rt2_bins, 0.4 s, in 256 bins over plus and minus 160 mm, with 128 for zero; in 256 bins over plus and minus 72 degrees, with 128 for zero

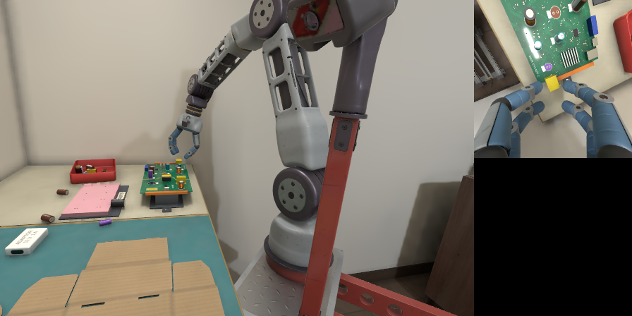R 821 -146 880, 19 16 -97, 89 39 24, 31, tips 18 -23 147, 18 23 146, -18 22 146, -18 -22 146. Base. Camera 224 591 1129, 43 -87 -26, -88 -46 8

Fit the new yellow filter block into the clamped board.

0 111 120 121 184 132 73 187 128 128 128 128 128 128 128 129 128 128 127 128 128 128 128
